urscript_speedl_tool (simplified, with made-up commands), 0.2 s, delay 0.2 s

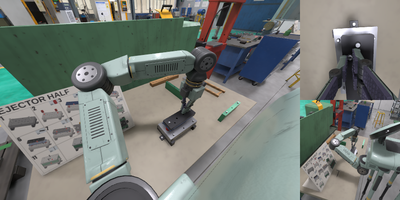R 175 374 346, 0 100 0, 50 0 -87, 8. Base. Camera 504, 0 67 74, 100 0 0

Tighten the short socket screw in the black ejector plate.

speedl(in_tool([0.003, -0.015, 0.000, 0.00, 0.01, 1.95]), a=5)
rq_move(255)
set_base([0.000, 0.000, 0.00])
